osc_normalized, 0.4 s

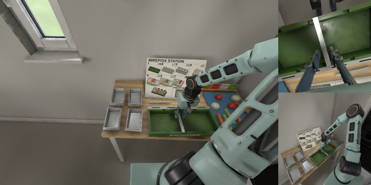R 388 -127 940, 0 0 -100, 0 100 0, 32. Base. Camera -1 134 1577, 67 -1 -74, -1 -100 0

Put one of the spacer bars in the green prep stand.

[-0.137, 0.000, -0.029, 0.000, 0.000, 0.000, 0.54, 0.000, 0.000, 0.000]
